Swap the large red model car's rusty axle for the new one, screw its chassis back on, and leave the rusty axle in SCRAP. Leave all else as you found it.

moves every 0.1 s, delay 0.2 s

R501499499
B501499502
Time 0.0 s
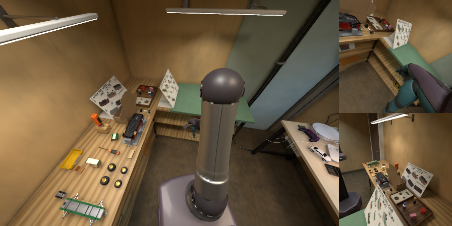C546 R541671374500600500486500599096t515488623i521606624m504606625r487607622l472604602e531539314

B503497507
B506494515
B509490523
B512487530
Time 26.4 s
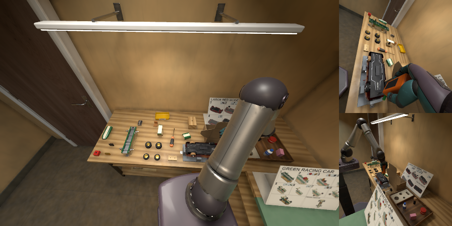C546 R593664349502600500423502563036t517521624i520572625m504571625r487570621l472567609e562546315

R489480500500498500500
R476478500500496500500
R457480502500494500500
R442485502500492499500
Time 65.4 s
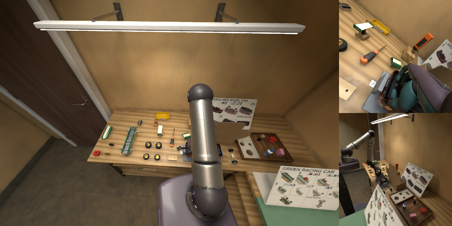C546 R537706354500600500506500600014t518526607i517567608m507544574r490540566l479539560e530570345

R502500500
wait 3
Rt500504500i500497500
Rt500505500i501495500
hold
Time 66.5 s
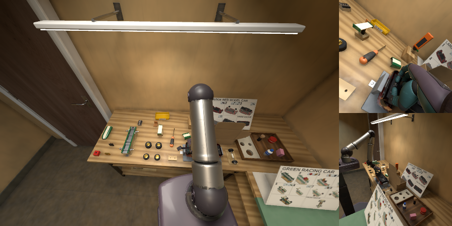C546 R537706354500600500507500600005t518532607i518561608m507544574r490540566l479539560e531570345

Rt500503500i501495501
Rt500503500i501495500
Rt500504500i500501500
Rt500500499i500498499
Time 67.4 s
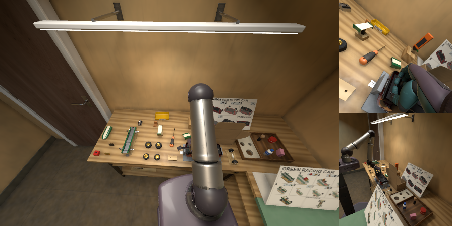C546 R537706354500600500507500600000t518535606i519555608m507544572r490540564l479539558e531569344

Ri500496498m500500497l500500498
Rt500502499m500500497r500500497l500500498
Rm500500497r499501498
Rt501503499i501496498
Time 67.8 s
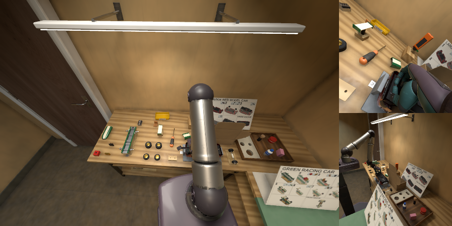C546 R537706355500600500507500600000t517535606i519554608m507544568r491540561l479540555e531569344

Rm500501498r499501499l500501499
Rr500501498
R501500499500498500500l500501499
R501500499500492500500r500501499
R501500499500486500500
R501499499500482500500
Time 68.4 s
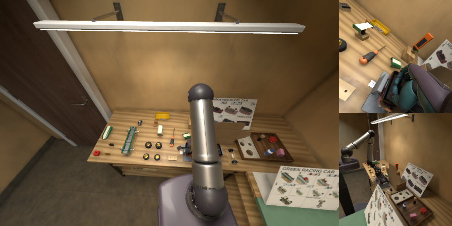C546 R537706354500600500506500600000t518535606i519554608m507545565r490542558l478541553e531569344

R501499499501480500500
R501499499501480500500
R500500499500480500500
R500500499500480500500
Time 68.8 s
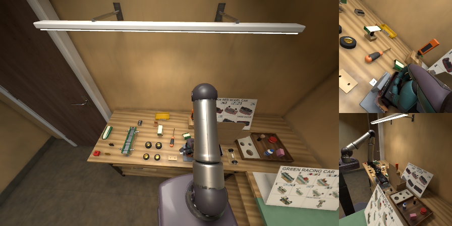C546 R537706355500600500488500599000t518535606i519554608m507545565r490542558l478541553e535569344

R500499499500480500500
R501499500500480500500
R501499500500480500500
R501499500500480501500
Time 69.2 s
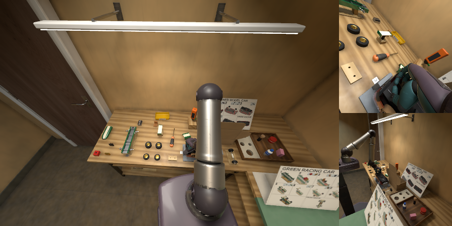C546 R537706355500600500468500595000t518535606i519554607m507545565r490542558l478541553e539569344

R500500499500480501500
R500500499500480501500
R500499499500480500500
R500499499500480500500
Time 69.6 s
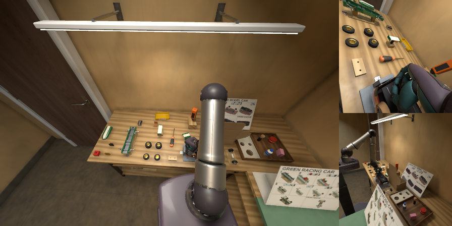C546 R537706355500600500444500583000t519535606i519554608m507545565r490542558l478541553e543568343

R500499500500480500500
R500500499500481500500
R501500499500483500500
R501500499
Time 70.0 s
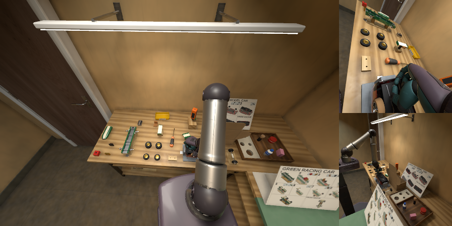C546 R537706355500600500426500568000t519536606i519554608m507545565r490542558l478541553e545568342

R501500499500494500500
hold
hold
hold
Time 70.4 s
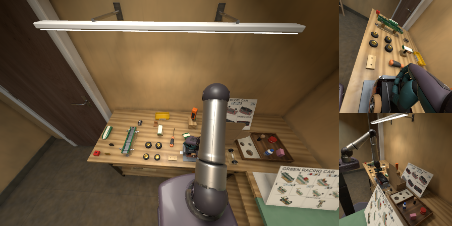C546 R537706355500600500417500556000t519536605i519554608m507545565r490542558l478541553e545568342

hold
R500500499501494500500
R500500500501485500500
R500500500500477500500t499502500m500500499
R500500500500473500500
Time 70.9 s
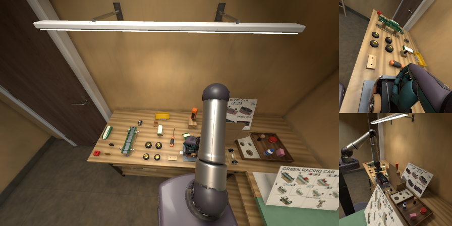C546 R537706355500600500416500554000t519536605i519554608m507545565r490542558l478541553e545568342

R500500499500472500500
R500499499500471500500
R499499499500467501500t500501499
R499499499500463500500
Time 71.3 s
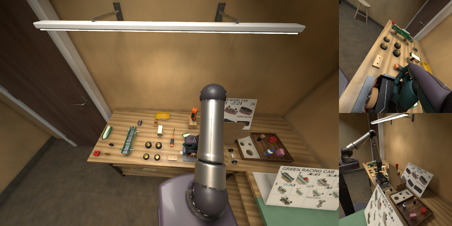C546 R537706356501600500404500528000t518537606i519554608m507545564r490542558l478541553e542569344

R500499498500460500500
R499500499500458500500
R499500499499455500500
R499500499499452500500
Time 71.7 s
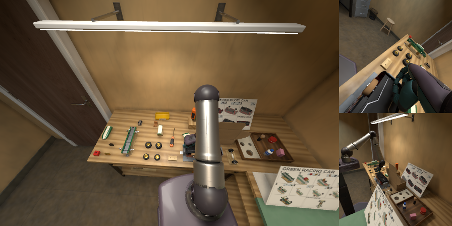C546 R536705356500600501401500488000t517537605i519554608m507545564r490542558l478541553e537572346

R500500498500450500500
R499499499500450500500
R499499499500450500500
R499499499500450500500
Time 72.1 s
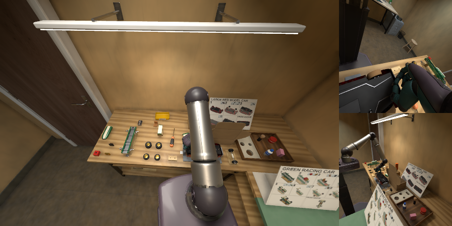C546 R535706355500600500421500438000t518537605i519554608m507545564r490542558l478541553e527576348

R502500499500512500500
hold
R504499500t500502500i500496499
hold
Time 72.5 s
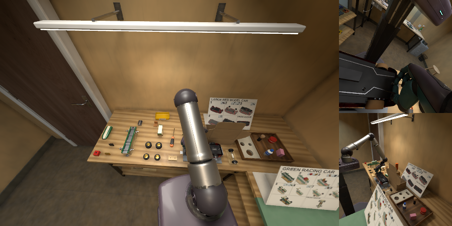C546 R535705355500600500460500408000t518537605i519553608m507545564r490542558l478541553e518577347

hold
R500500499500499500500i501497498m500500501
Rt500499500i500500499m500500502r500500502l501500502
Rt500497501i499505500m500498507r500500504l501497503
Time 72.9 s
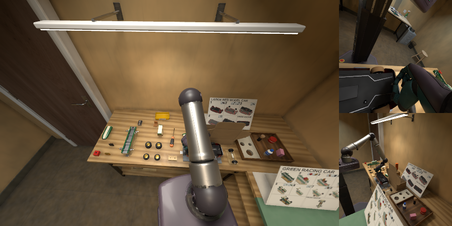C546 R535705355500600500435500424000t517538605i519552608m507545564r490542558l478541553e522577348

Rt500496501i499507500m500499505r500499504l500499503
Ri499507500
Rm499500502r500500502l500500502
Ri500501500m499500502r500500502
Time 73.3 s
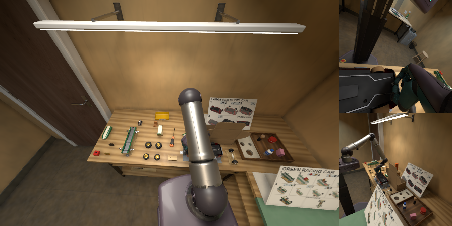C546 R535706355501600500436500423000t517537606i519555608m507543568r490542561l479540555e522577348

Rr500500502l500500502
Rm500500502r500500502l500500502
Rm500500502
Rm500500502
Rm500501502r500499501l501500501
hold
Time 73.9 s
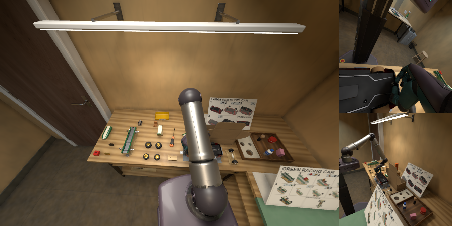C546 R535706355500600500436500423003t517534606i518560608m506543573r490541565l478539559e522577348

Rr500499501
R501499499500501500500
R501499499500511500500
R502500498500523500500
R502500497500534500500
R503500497501538500500
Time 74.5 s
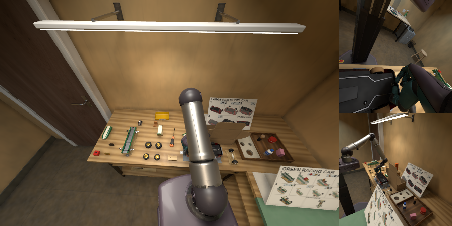C546 R535705355500600500431500427003t517534606i518560608m506544574r490540566l479539560e522577348

R502499497501540500500
R501499497501540500500
R501499497500540501500
R500500497500540501500t501501500
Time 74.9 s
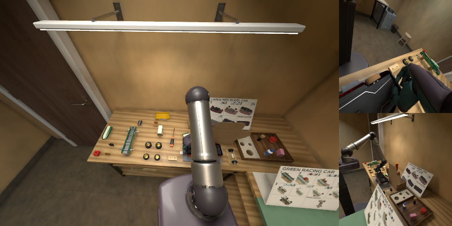C546 R536706355501600500407501463003t517533606i518560608m506544574r490540566l479539560e529575347

R500500497500539501500
R500500497500529500500
R500499498500517500500
R499499499t501502499
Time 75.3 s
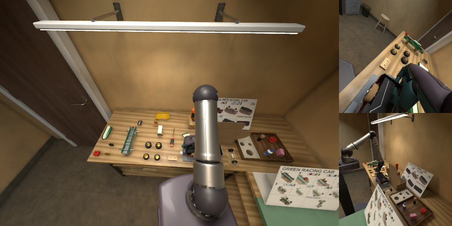C546 R536706354500600500400500509004t517533607i518560608m506544574r490540566l479539560e536572346

hold
Rt501503499
hold
hold
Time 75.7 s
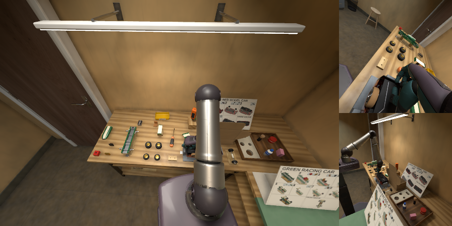C546 R536705354500600499402500518004t518533607i518560608m506544574r490540566l479539560e538570345

Rt500501500i500495500
Rt500500499
Rt500500499i501495500
Ri501495500
Rt500501500i500499500
Rt500503499i500498498m500500499r500500499l500500499
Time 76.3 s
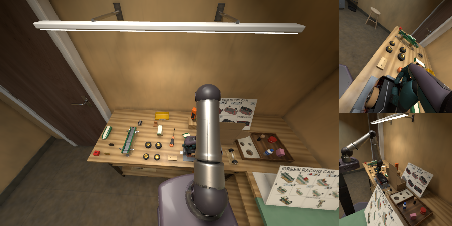C546 R536705354500600500402500518002t518532606i519556608m506544574r490540566l479539560e538570345

Rt500505498i500498497m500500497r500500497l500500497
R500499499t500505498i500497498
Rm500500497r500500497
Rm500500497r500500497l501500498
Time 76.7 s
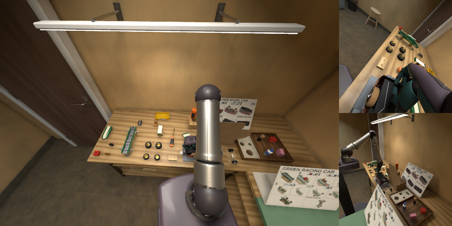C546 R536705354500600500402500518000t518534606i519554607m506544573r490540565l479539559e538570345

Rm500500497l501501498
Rm500500497r500500497l500501498
Rm500500497l500500498
hold
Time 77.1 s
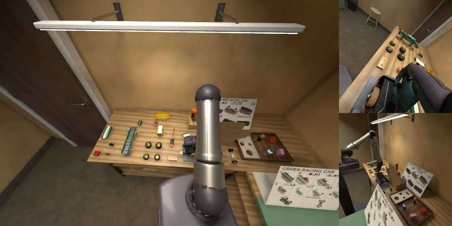C546 R536705354500600500402500518000t517534607i519554607m506544569r490540561l479540555e538570345

Rm500500497r500501498l500501498
hold
hold
Rr499501499
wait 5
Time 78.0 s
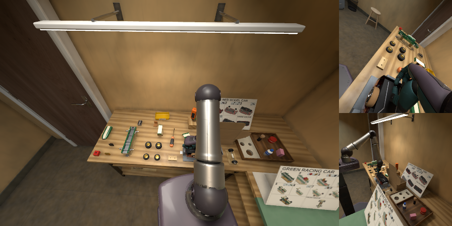C546 R536705354500600500402500518000t517534607i519554607m506544565r490541558l478541552e538570345

R500500499501498500500
R500500499501494500500
R500500500500490500500
R501500500500487500500
R501500500500486500500
R501500499500486500500
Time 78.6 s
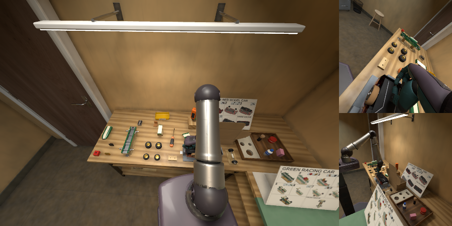C546 R536705354500600500401500511000t518534607i519554607m506544565r490541558l478541552e538571345

R500500499500486500500
R500500499500486500500
R501500499500486500500
R501500499500486500500
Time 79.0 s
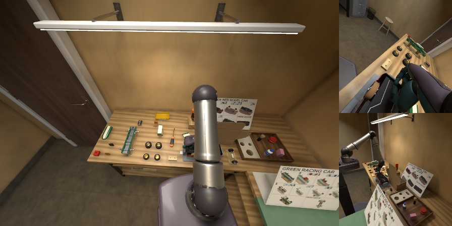C546 R536705354500600500400500494000t518535606i519554607m506544565r490541558l478541552e536572346

R501500499500486500500
R500500499500486500500
R500500499500486500500
R500500500500486500500
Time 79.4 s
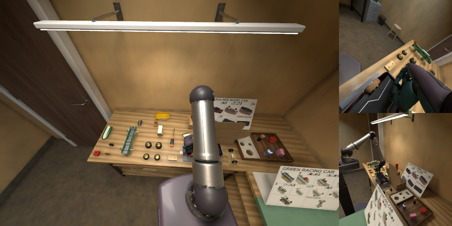C546 R536705354500600500402500478000t518535606i519554608m506544565r490541558l478541552e533573346

R501500499500486500500
R501500499500486500500
R501500499500486500500
R501500499500487500500
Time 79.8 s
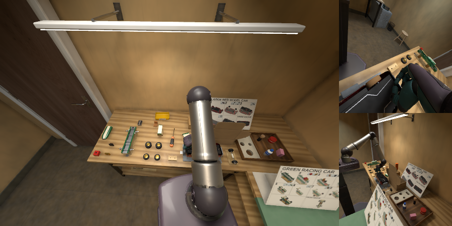C546 R536705354500600500407500462000t518535606i519554608m506544565r490541558l478541552e531574347

R501499500500486500500
R501499500500486500500
R501500500500486500500
R500500499500486500500
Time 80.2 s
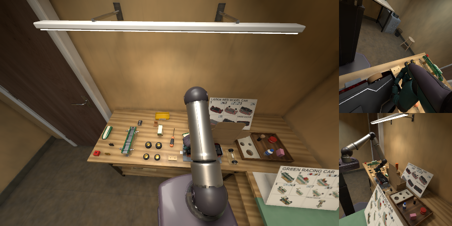C546 R536705354500600500415500448000t518535606i519554608m506544565r490541558l478541552e528575347

R500500499500486500500i501495497r500501500
R500500499500486500500
R501500499500488500500
Rt500502500
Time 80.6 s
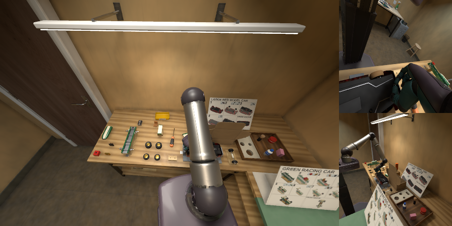C546 R536705354500600500424500435000t518535606i519554608m506544565r490542558l478541552e525576348

hold
R501499500500499500500
hold
hold
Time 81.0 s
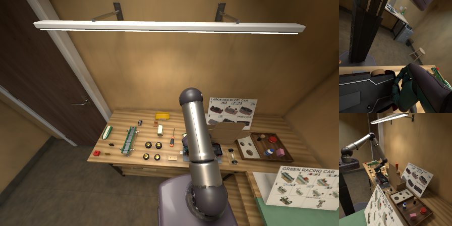C546 R536705354500600500430500429000t518535606i519554608m506544565r490542558l478541552e523576348

R501500499500494500500
R501500499500479500500
R500500498500465500500
R500500499500455500500
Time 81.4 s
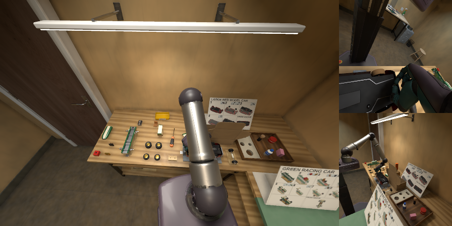C546 R536705354500600500431500427000t518535606i519554608m506544565r490542558l478541552e522576348

R500500499500452500500
R500500499500450500500
R501500499500450500500
R501500500500450500500
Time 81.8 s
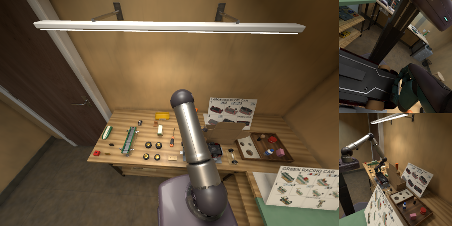C546 R536705354500600500477500403000t518535606i519554607m506544565r490542558l478541552e514578347

R501499500500451499500
R501499499500452499500
R501499499500454499500
R501499498500456500500
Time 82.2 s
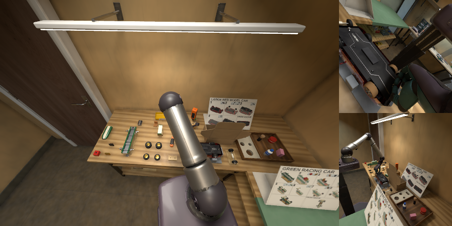C546 R536705354500600500534500406000t518535606i519554607m506544565r490542558l478541552e501577342

R501499498500457500500t499502499
R501499498500456500500t499503499i501495498
R501499499500455500500
R501499499501454500500
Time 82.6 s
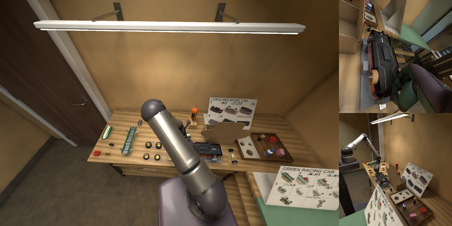C546 R536705353500600500572500430000t518535607i519553607m506544565r490542558l478541552e484579333

R501499499501456499500t501504498i501496499
R500500500501460499500
R501500500500463499500t501502499
R501500500500464500500
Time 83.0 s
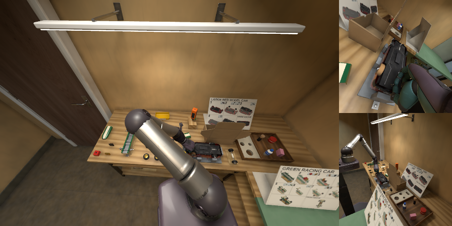C546 R537705353499600500597501476000t517537606i519553608m506544565r490542558l478541552e471582322

R501500501501465500500i500496497
R500500500500507500500
hold
Rt500502499i501496498
